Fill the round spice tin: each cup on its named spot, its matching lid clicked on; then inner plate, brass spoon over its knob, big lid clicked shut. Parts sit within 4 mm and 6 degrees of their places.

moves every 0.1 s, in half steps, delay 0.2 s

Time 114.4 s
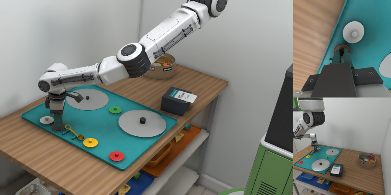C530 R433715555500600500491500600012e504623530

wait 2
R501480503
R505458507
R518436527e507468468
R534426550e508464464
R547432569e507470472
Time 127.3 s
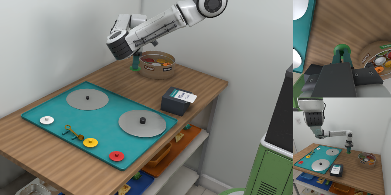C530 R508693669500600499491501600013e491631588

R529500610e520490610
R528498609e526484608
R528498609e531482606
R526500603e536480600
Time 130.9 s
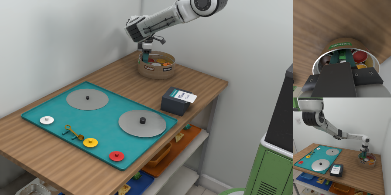C530 R519707710500600500491500600024e507630629

R477434469
R460454441e453490440
R444482418e453500418
R434498406e460508403
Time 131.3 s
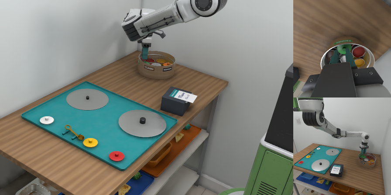C530 R516695705500600500491500600031e499627622

R435502404e468510400
R435502404e474506401
R435500404e478502403
R435498404e484500404
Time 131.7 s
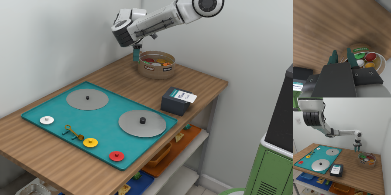C530 R502694686500600500491500600032e492629601

R435500404e490498406
R434500406e493494408
R434500406e496490412
R433500403e501490414
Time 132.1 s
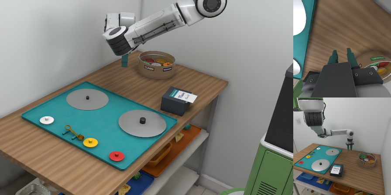C530 R489694666500600500491500600032e490629580

R435498404e504488418
R434498406e507486421
R434500406e509484427
R435500404e513484431
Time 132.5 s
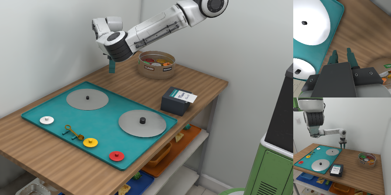C530 R475694646500600500492500600032e490626563

R435500404e513484435
R432498405e513482440
R434500406499500502500e514484447
R434498406e514484451
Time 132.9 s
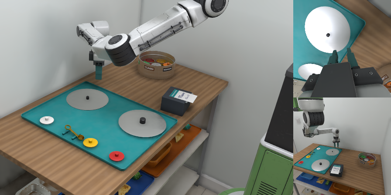C530 R461694625501600500492500600032e493623549

R435500404e514484458
R435500404e510484465
R436502407e509486471
R434504406e506488478
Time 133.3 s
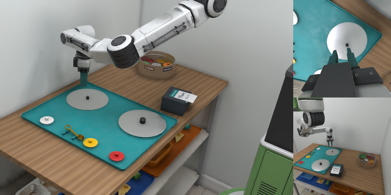C530 R447694605500600500492500600032e496619540

R435506404e502488486
R435508404e499490493
R434514406e495492502
R437524410e489496513
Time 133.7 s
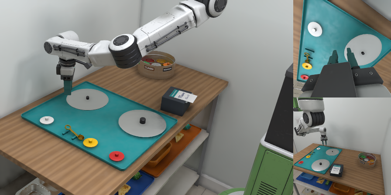C530 R433695585500600500492500600032e497617536

R442530417
R460536441
R478534467
R492524489
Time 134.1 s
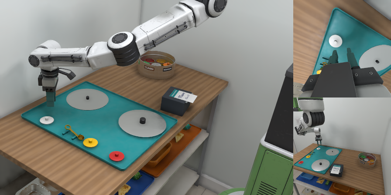C530 R420701567500600500491500600032e494617541

hold
R500500500
hold
hold
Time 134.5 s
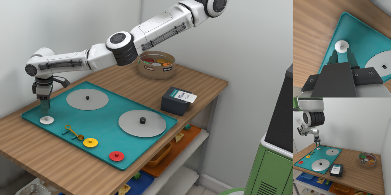C530 R419705565500600500492500600032e493618543

R500510500
R503524499
R502538501
R502544501
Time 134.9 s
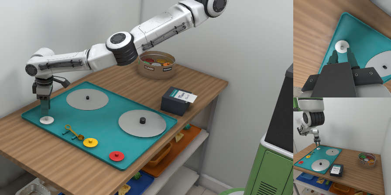C530 R419706564500600500491500600032e494619544

R502538501
R500522500
R500510500
hold
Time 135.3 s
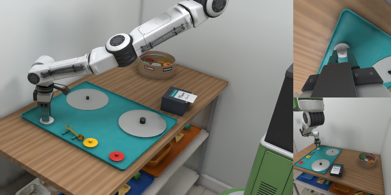C530 R419714564500600500492500600032e493622549

hold
R500498500500500500475
hold
hold
hold
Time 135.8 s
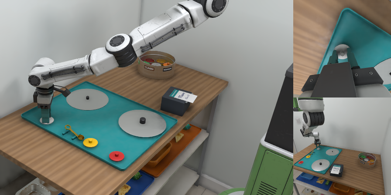C530 R419715564500600500492500600032e493623549

hold
hold
hold
hold
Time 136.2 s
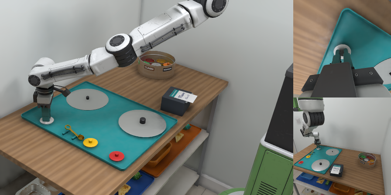C530 R419715564500600500492500600012e493623549

R501482503
R505462507
R517438524e511476450
R535426543
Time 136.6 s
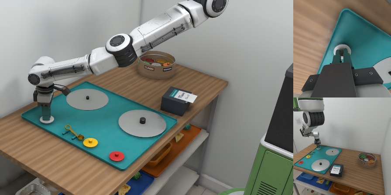C530 R419711565500600500492500600012e494621546

R550430562
R562446574
R567462581e511496481
R569472587e503498493
